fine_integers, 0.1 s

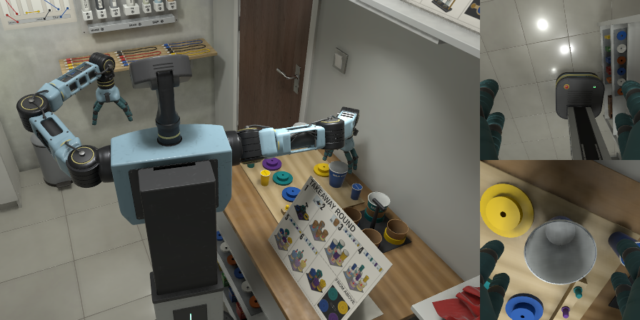R 321 -697 124, 0 0 -100, -84 -54 0, 106, tips 19 -61 131, 19 62 132, -19 62 132, -19 -61 131. L 524 181 330, 0 0 -100, 0 -100 0, 112, tips 19 66 131, 19 -66 131, -19 -66 131, -19 66 131. Base. Camera -946 48 1207, 77 -19 -61, -23 -97 2
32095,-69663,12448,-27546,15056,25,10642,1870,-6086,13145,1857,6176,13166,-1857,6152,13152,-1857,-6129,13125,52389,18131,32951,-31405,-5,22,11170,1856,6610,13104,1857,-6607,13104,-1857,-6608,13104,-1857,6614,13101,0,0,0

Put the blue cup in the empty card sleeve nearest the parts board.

32115,-69745,9848,-27552,15064,14,8660,1870,-4965,13143,1857,5101,13165,-1857,5023,13146,-1857,-4955,13124,52391,18108,32955,-31401,-7,23,11170,1856,6610,13104,1857,-6607,13104,-1857,-6607,13104,-1857,6614,13101,14,-1,0
